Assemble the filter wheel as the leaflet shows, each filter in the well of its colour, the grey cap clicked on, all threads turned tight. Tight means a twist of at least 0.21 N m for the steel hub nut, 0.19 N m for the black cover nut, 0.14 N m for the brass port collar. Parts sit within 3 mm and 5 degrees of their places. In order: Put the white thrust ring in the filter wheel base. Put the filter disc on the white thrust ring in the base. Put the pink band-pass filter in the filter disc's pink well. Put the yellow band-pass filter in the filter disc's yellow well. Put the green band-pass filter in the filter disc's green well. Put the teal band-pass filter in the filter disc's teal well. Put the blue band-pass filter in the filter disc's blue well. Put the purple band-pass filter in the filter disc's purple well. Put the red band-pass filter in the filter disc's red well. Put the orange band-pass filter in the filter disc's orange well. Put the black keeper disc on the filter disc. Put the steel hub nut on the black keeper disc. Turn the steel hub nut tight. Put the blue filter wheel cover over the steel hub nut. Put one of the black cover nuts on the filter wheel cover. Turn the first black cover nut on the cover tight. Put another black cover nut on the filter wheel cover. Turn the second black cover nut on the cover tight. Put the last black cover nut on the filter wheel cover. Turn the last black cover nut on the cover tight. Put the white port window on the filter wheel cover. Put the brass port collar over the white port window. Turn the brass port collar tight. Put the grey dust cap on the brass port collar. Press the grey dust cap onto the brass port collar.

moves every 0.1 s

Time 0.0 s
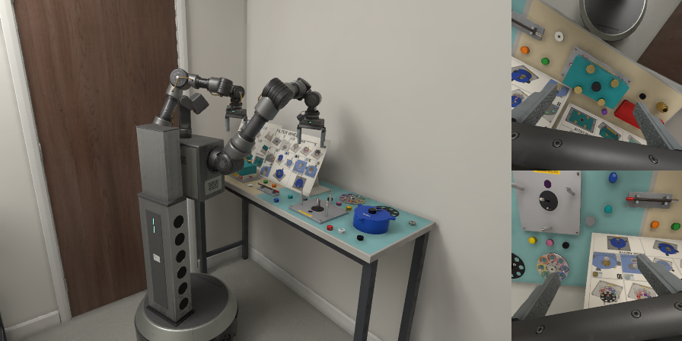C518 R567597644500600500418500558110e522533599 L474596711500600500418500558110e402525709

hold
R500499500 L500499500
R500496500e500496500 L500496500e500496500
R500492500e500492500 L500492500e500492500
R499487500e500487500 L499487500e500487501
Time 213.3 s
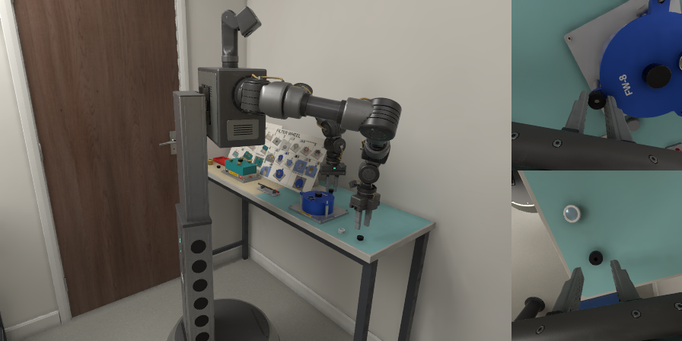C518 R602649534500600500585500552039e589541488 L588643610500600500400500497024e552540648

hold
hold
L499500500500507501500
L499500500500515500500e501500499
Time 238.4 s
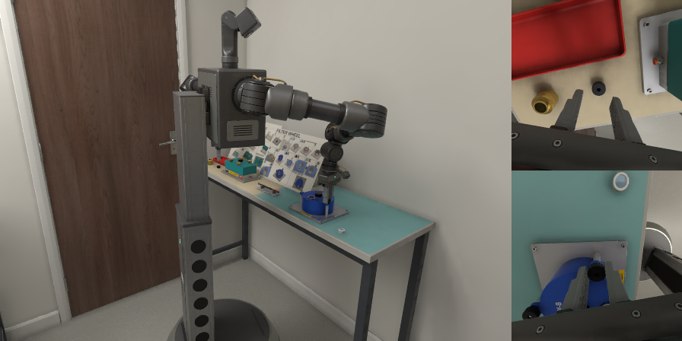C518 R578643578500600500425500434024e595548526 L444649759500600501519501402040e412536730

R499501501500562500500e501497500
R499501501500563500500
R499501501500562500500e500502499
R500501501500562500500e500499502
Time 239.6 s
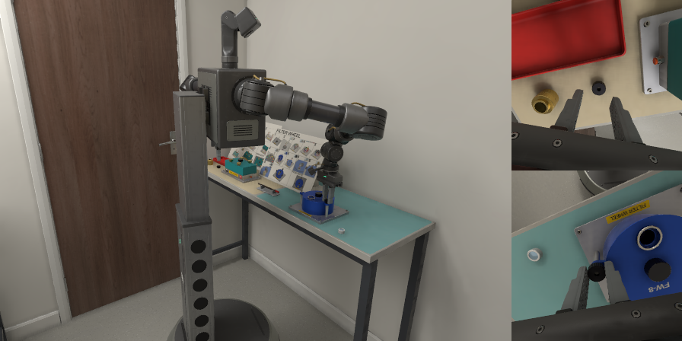C518 R578643578500600500453500588024e595550526 L444649759500600501519501402040e412536730

R500500500500500500500
hold
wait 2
R500500501500476500510
R500501501500453500508
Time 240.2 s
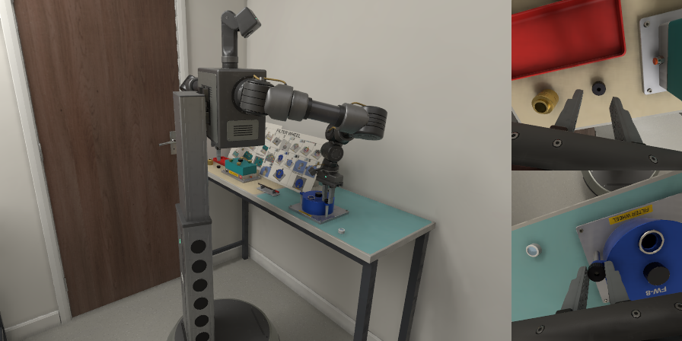C518 R578643578500600500439500579024e595550525 L444649759500600501519501402040e412536730

R500501501500439500500e502491505
R500501501500437500500
R500500500500438500500
R500499499501438500500e501491504
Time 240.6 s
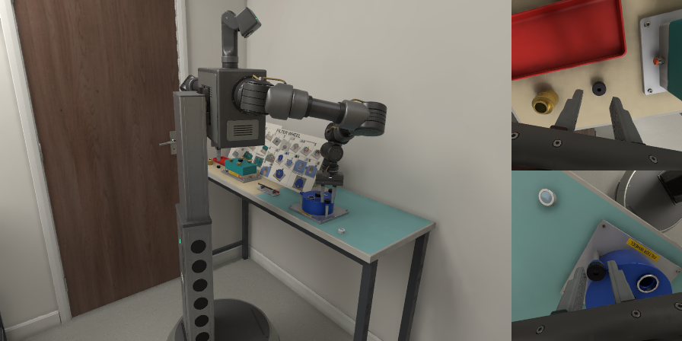C518 R578643579500600500400500508032e595547527 L444649759500600500519500402040e412536730

R500499499501438500500
R500500499501438500500
R500500500500438500500e501490508
R500500500500439500500
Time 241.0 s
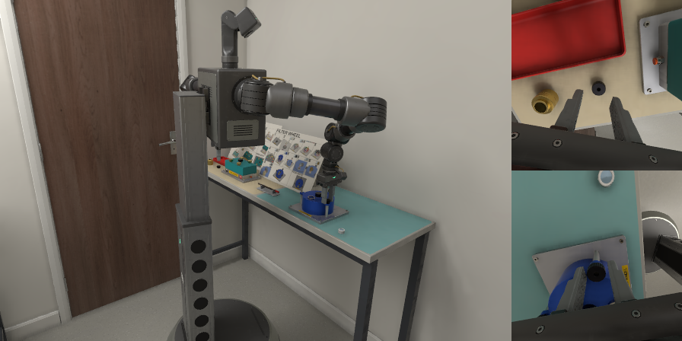C518 R577643578500600500427500432032e596543529 L444649759500600501519501402040e412536730

R500499501500438500500
R500500499500439500500e501489506
R500500499500438500500
R500500499500437500500
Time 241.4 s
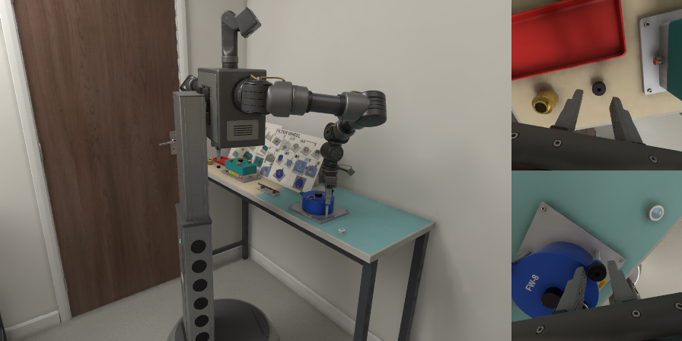C518 R578643578500600500501500400032e596539532 L444649759500600501519501402040e412536730

R500500500500438500500
R500500500501438500500e500489507
R500500500501439500500e500494503
R500500500500438500500e500500500
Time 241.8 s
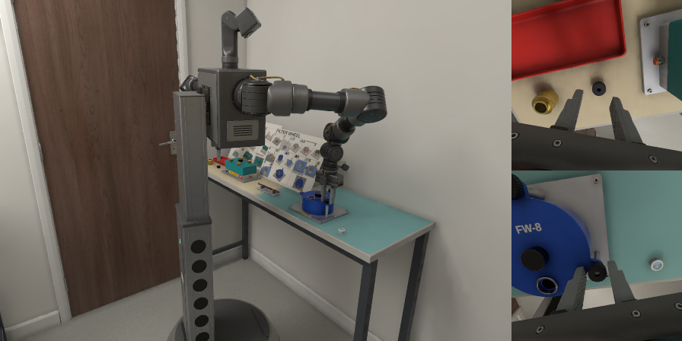C518 R578643579500600500574500433032e596535534 L444649759500600500519501402040e411536729

R500499500500438500500
R500500500500438500500e500499501
R500500499500438500500e500499500
R500500500500439500500
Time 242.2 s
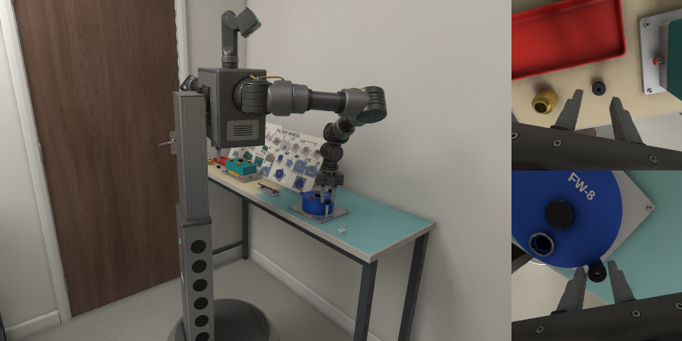C518 R578643578500600500600500509032e596536534 L444649759500600501519501402040e412536730

R500500500500438500500e500501499
R500500500500438501500e500502498
R500500499500438501500
R501499500500438500500
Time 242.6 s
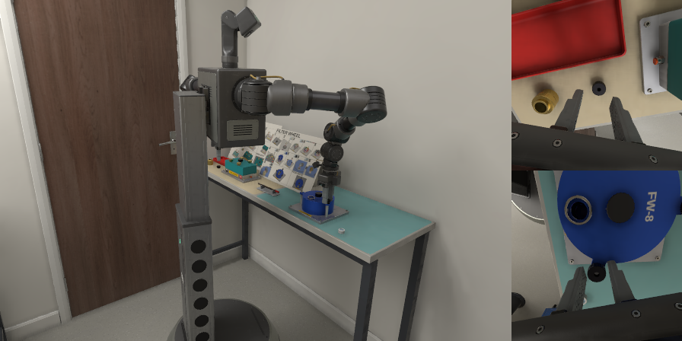C518 R578643578500600500560500580032e596535534 L444649759500600501519501402040e412535730

R500500500500438500500
R500500500500446500481
R499500500500484500500
R500500499500527500500
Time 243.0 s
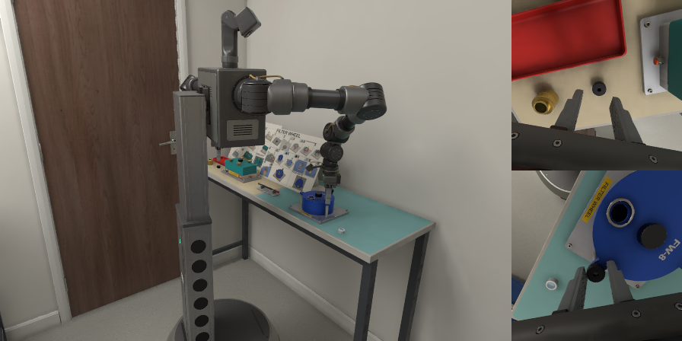C518 R578643578500600500518500598025e596533536 L444649759500600500519500402040e412535730

R500500499500554500500e500509494
R500500500501562500500
R500500500500563500500
R500500500500563500500
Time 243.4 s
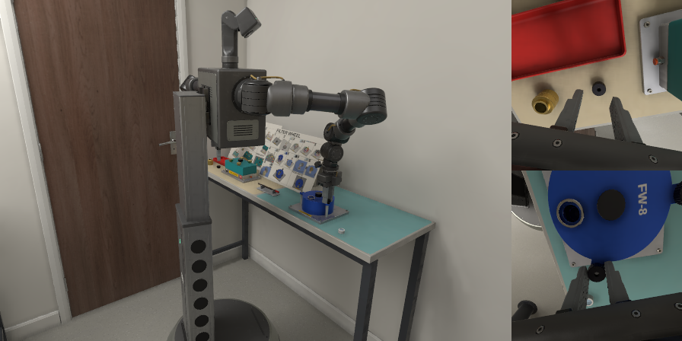C518 R578643578500600500584500555024e596537533 L444649759500600501519501402040e412536730

R500500500500563500500e500507494
R500500500500561500500
R500500500500562500500
R500500500500563500500
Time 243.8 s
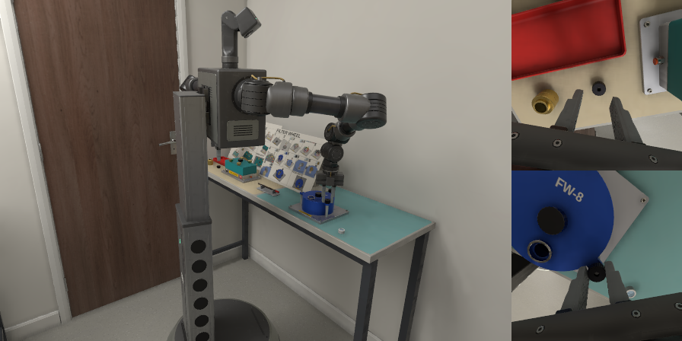C518 R578643578500600500597500475024e596540530 L444649759500600501519501402040e411536730

R500500500500562500500
R499500500500562500500
R499500500500562500500e499507497
R499500500499562500500
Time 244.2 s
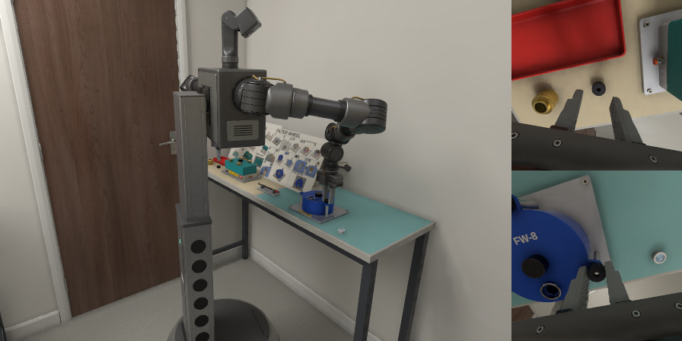C518 R578643578500600501548501412024e595544528 L444649759500600501519501402040e412536730

R499500500499562500500
R499500500499563500500
R499500500500562500500
R499500501500559500500
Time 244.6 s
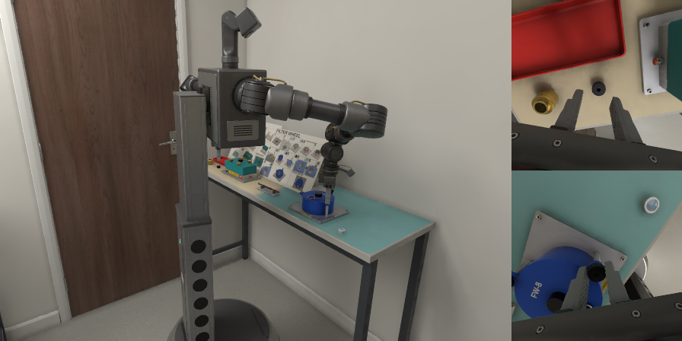C518 R578643578500600500467500406024e595548526 L444649759500600501519501402040e411536729

R499500501500547500500e499504499
R499500501500532500500e501496501
R499500501500523500500e502491504
R499500501500521500500
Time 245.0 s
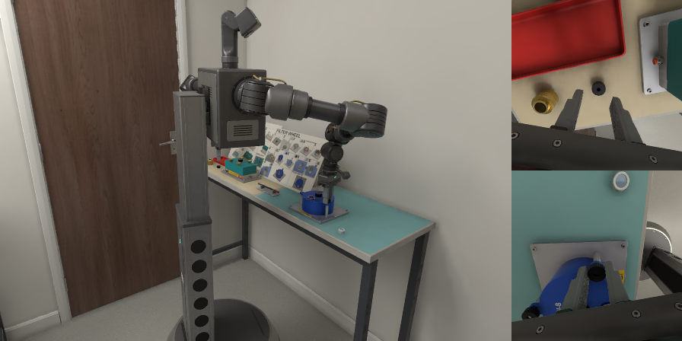C518 R578643578500600500430500429024e595548526 L444649759500600501519501402040e412536730

R499500501500520500500
R499500501500523500500
R499500501500536500500
R499500501500550500500e500499501
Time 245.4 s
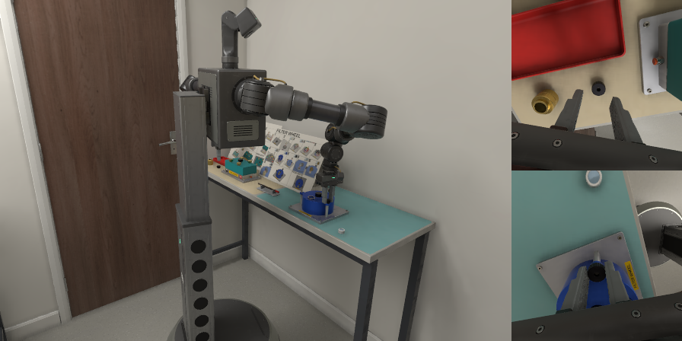C518 R578643578500600500408500462024e595549526 L444649759500600501519501402040e411536729

R499500501500559500500e501495502
R499500501500561500500
R500499501500562500500
R500499501500563500500e500501499
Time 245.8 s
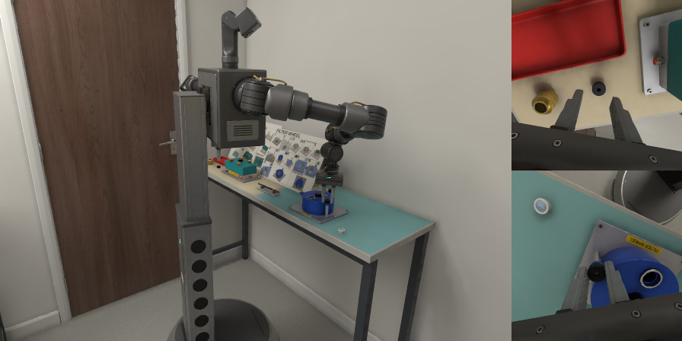C518 R578643578500600500408500540024e595549526 L444649759500600501519501402040e411536730

R500499501500563500500e501495502
R500499501500559500500
R500499501500538500500
R500499501500517500500
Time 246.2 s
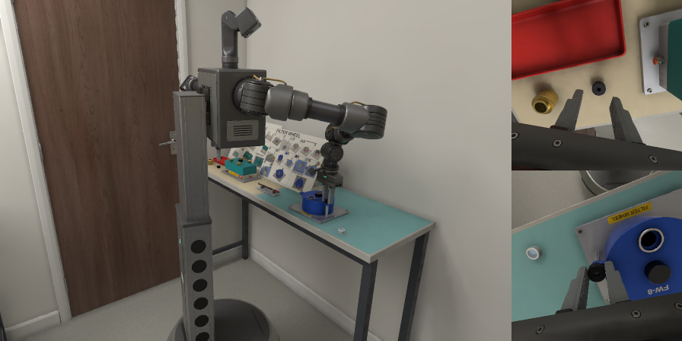C518 R578643578500600500452500588024e595549526 L444649759500600501519501402040e411536729

hold
hold
hold
R500499501500477500510
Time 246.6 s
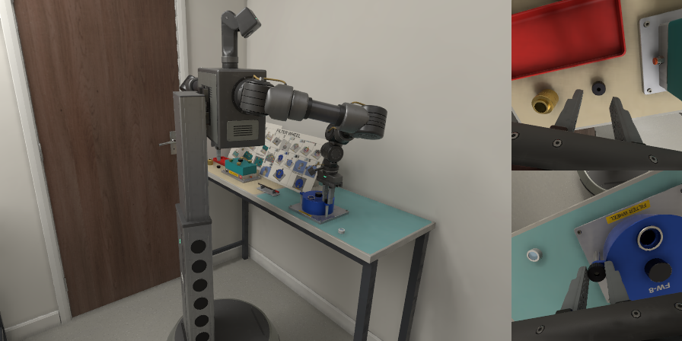C518 R578643578499600500452500588024e595549526 L444649759500600501519501402040e411536729

R500499501500454500508e502491504
R500499501501439500500
R500499501501437500500
R500500500500437500500e502489504
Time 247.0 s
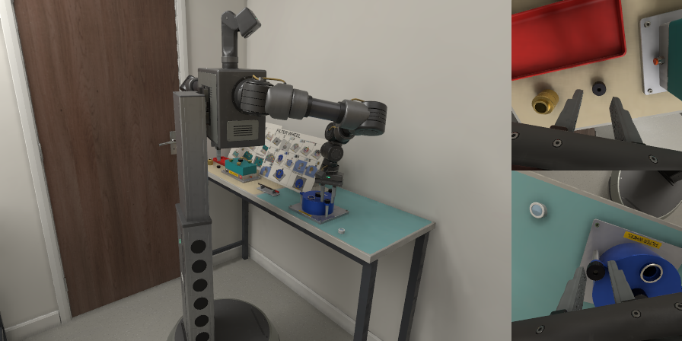C518 R578643579500600500404499529032e595546527 L444649759500600500519500402040e411536729

R500500499500438500500
R500500499500437500500
R500500499500438500500e501491505
R500500500500438500500
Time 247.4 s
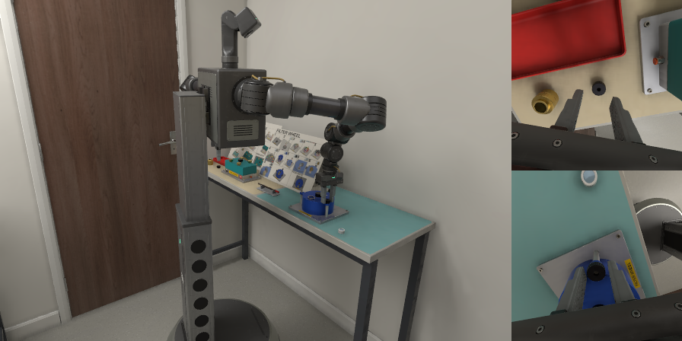C518 R578643579500600500414500448032e596543529 L444649759500600501519501402040e412536730

R501499500500438500500e501489507
R500500500501439500500
R500500499501438500500e500488508
R499500500500438500500
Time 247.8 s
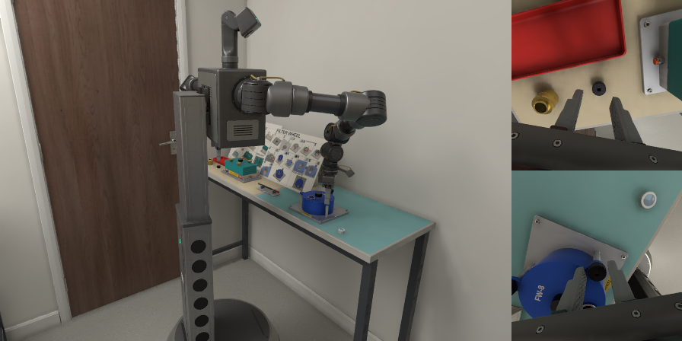C518 R578643578500600500480500402032e596538531 L444649759500600501519501402040e412536730

R500500500500438500500
R500500500500438500500
R500500499500438500500e500501499
R500500500500438500500
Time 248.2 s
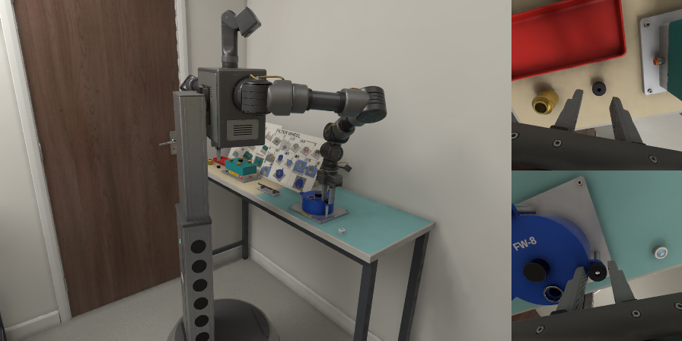C518 R578643579500600500559500419032e596536534 L444649759500600500519500402040e412535730

R500500499500437501500
R500499500500438500500e500501499
R500499500501438500500
R500500500501438500500
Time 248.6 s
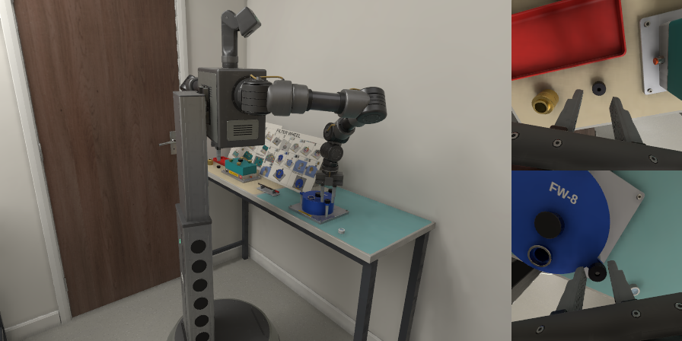C518 R578643579500600500599500488032e596536533 L444649759500600500519501402040e412535730

R500500499500437500500e500500500
R500500500500437500500
R500500500500438500500
R500500500500439500500e500500500
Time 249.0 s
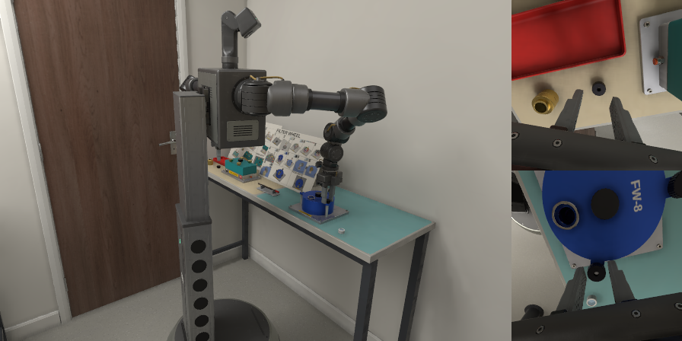C518 R578643579500600500575500566032e596535534 L444649759500600501519501402040e411536729

R500500500500438500500
R500500499500438500500
R501499500500445500481
R500500500500484500500
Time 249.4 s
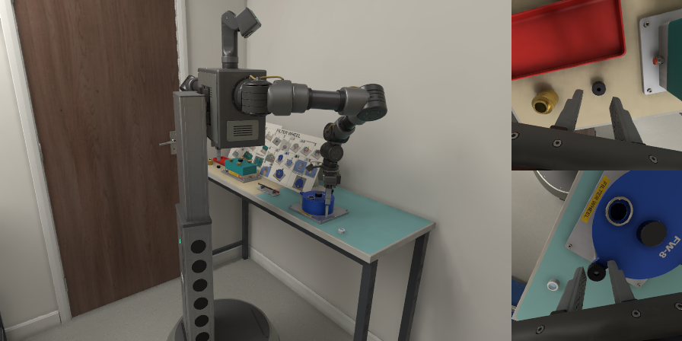C518 R578643578500600500510500600026e596534535 L444649759500600501519501402040e411536729

R500500500500527500500
R500500500500555500500
R500501500500562500500
R500501500500563500500
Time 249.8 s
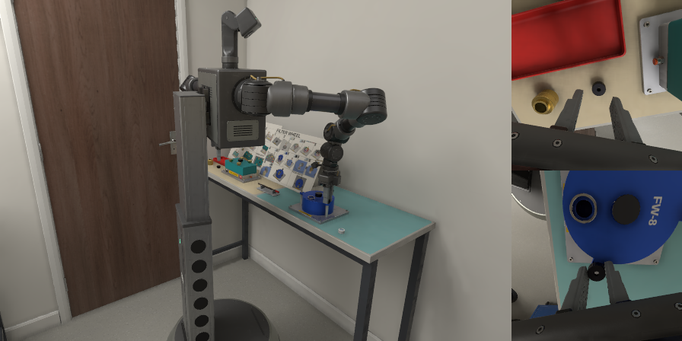C518 R578643578500600500571500571024e596537533 L444649759500600501519501402040e411536729

R500501500500562500500e500508493
R500501500500561500500
R500501500500562500500
R500501501500562500500
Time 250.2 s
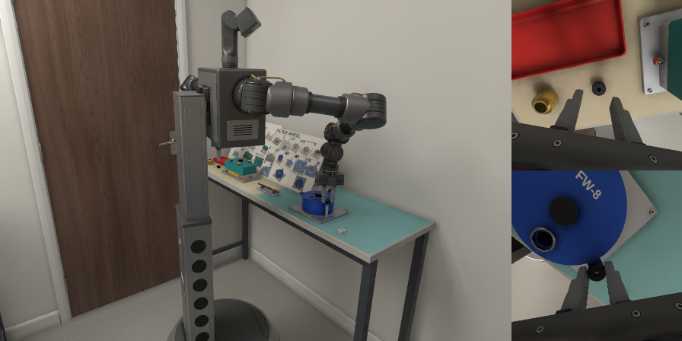C518 R578643578500600500600500497024e596540530 L444649759500600500519501402040e412536730

R500501501500563500500
R500501501500563500500
R500501500500562500500e499508496
R500501500500562500500
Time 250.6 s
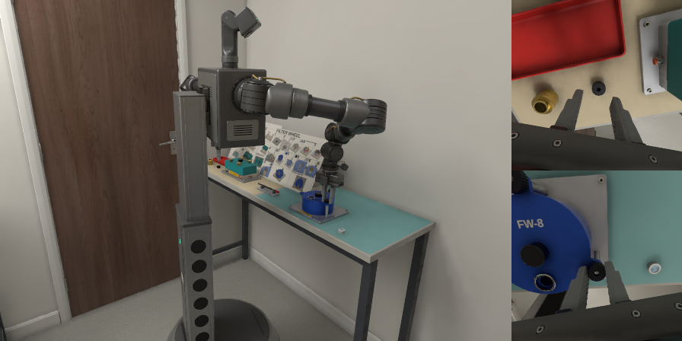C518 R578643578500600500564500424024e595545528 L444649759500600501519501402040e412536730

R500501500500559500500
R500501501500546500500
R500501501500532500500
R500501501500523500500
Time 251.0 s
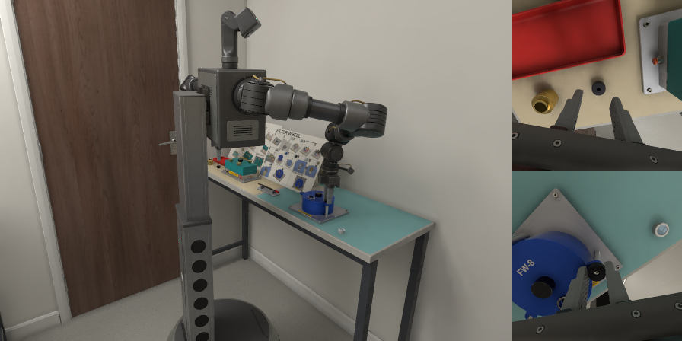C518 R578643578500600500513500401024e595547526 L444649759500600501519501402040e411536729

R500501501500521500500
R500501501500521500500
R500501500500523500500
R500501501500536500500e500499502
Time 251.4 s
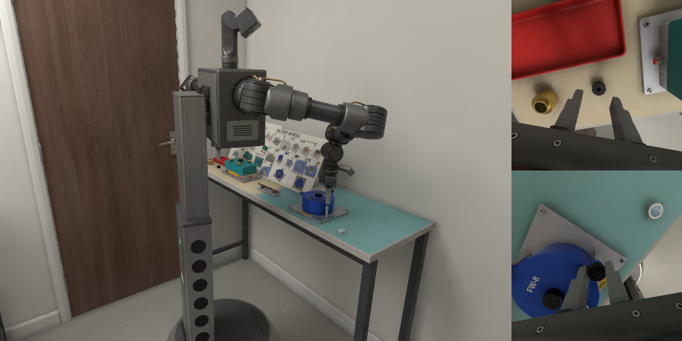C518 R578643578500600501483500402024e595549526 L444649759500600501519501402040e411536729

R500501501499550500500e501495504
R500501501499559500500
R500501501500562500500e499504500
R500501501500563500500e500501500
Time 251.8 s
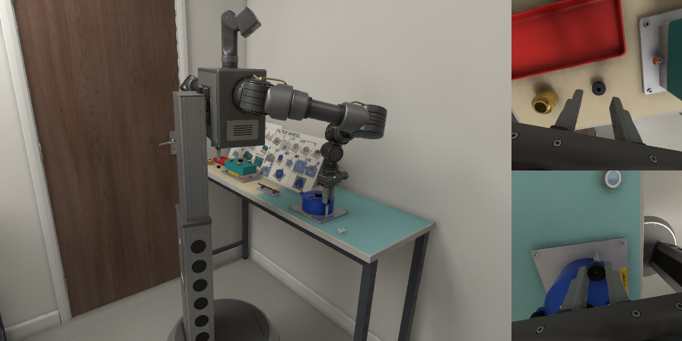C518 R578643578500600500419500442024e595549526 L444649759500600501519501402040e412536730

R500501501500563500500e501496502
R500501501500562500500
R500501501500561500500e499504500
R500501501500562500500e500499502
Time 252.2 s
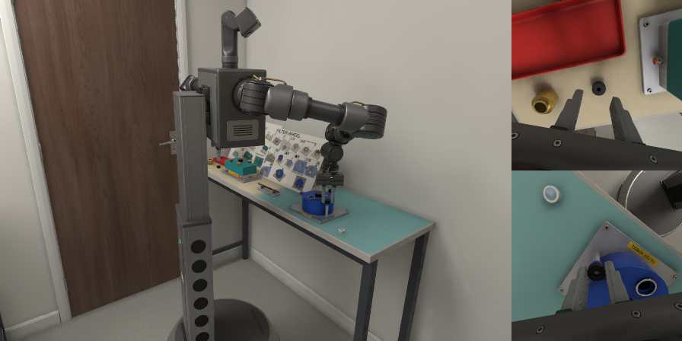C518 R578643578500600500402500521024e595549526 L444649759500600501519501402040e412536730

R500501501500563500500
R500501501500562500500e499504500
R500501501500558500500
R500501501500539500500
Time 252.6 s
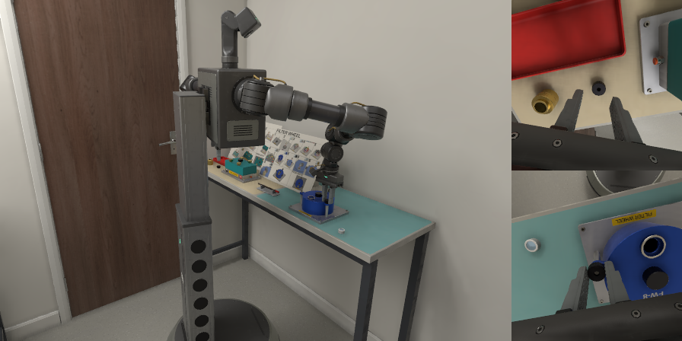C518 R578643578500600500446500584024e595550526 L444649759500600501519501402040e412536730

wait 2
R500501501500500500500
hold
R500500500
hold
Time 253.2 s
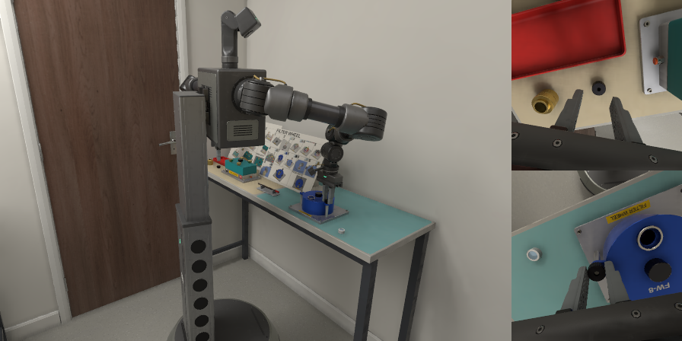C518 R578643578500600500453500588024e594550525 L444649759500600501519501402040e411536730

hold
hold
R500500500500478500510
R500501501500455500508
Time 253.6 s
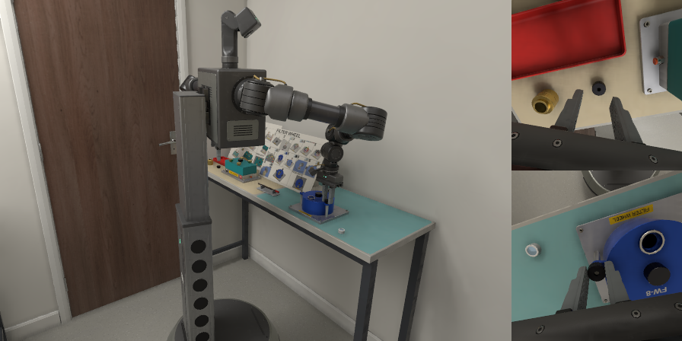C518 R578643578500600500439500579024e594550525 L444649759500600501519501402040e411536729

R500501501500441500500
R500501501501440500500e502489505
R500500499500439500500
R500500499500439500500
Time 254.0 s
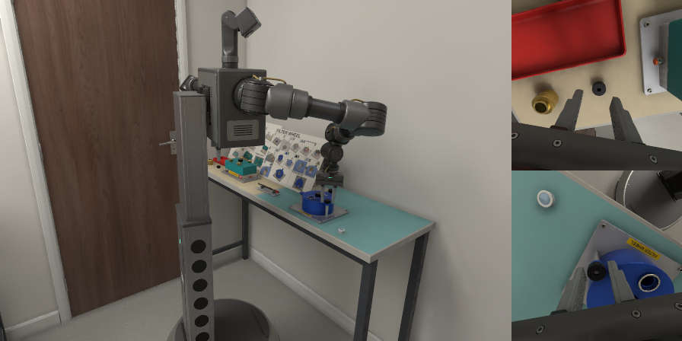C518 R578643579500600500401500510032e595547527 L444649759500600501519501402040e412536730

R499500499500440500500
R500500500500440500500
R500500500500440500500e502489505
R500500500501440500500
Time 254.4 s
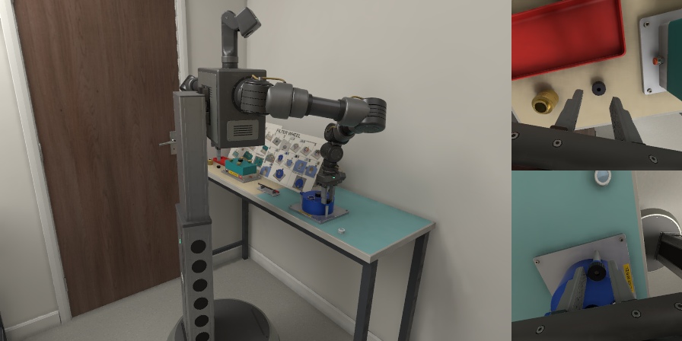C518 R578643579500600500424500436032e596544529 L444649759500600501519501402040e411536729

R500500499500440500500
R500499500500440500500
R500499500500440500500e501488507
R500500500500439500500
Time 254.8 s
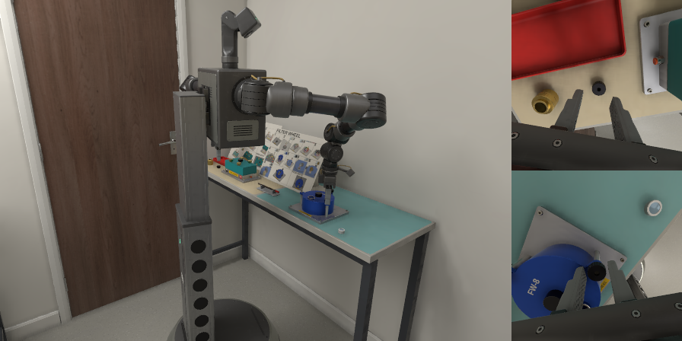C518 R578643578500600500493500400032e596540531 L444649759500600501519501402040e411536729

R500500500500440500500
R500500500500440500500
R500500499500440500500e500490507
R500500500500439501500e500495504
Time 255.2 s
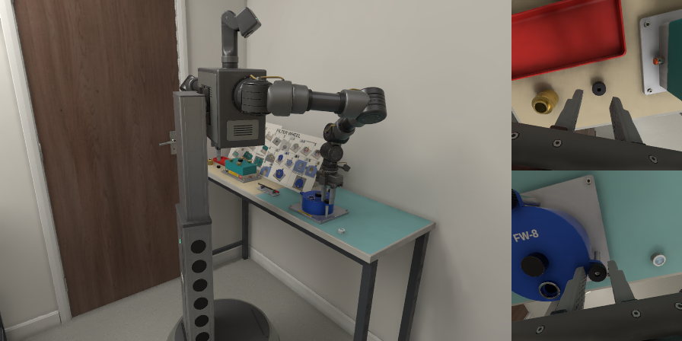C518 R578643578500600500568500426032e596536534 L444649759500600501519501402040e412536730

R500500500500440501500
R500500500501441500500
R500499500501440500500e500500498
R500500499500447500481e500505496
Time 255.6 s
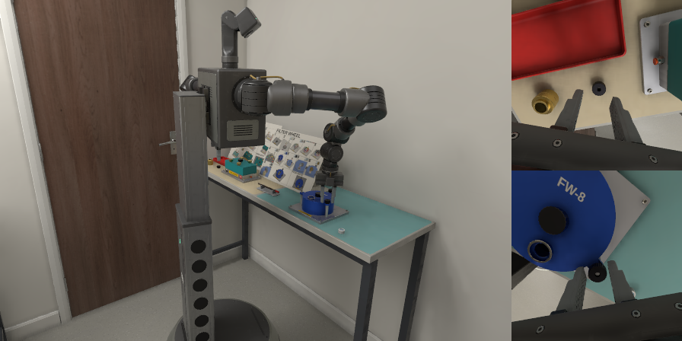C518 R577643579500600500600500497032e596535534 L444649759500600500519501402040e412536730

R500500499500485500500
R500500500500526500500
R500500500500553500500
R500500500500560500500
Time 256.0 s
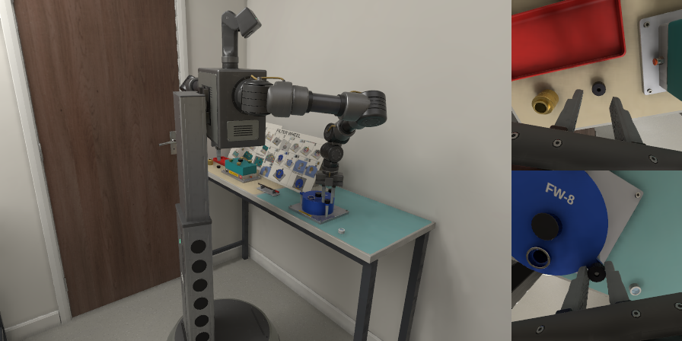C518 R578643579500600500594500465024e596539532 L444649759500600501519501402040e411536729

R499500500500562500500
R499500500500558500500e499509495
R499500500500546500500
R499500500500532500500
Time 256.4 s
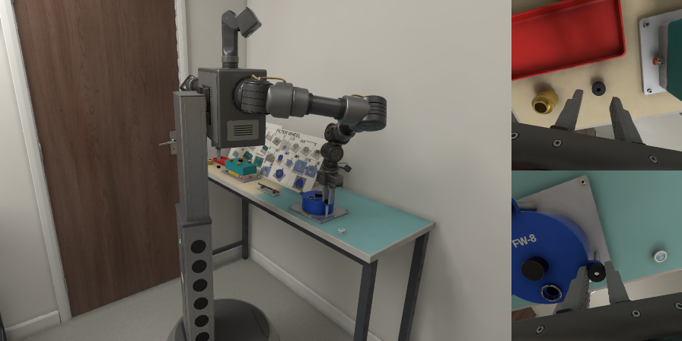C518 R578643578500600500550500413024e596542529 L444649759500600501519501402040e412536730

R499500500500523500500
R499500500500520500500
R499500500500520500500
R499500500500520500500
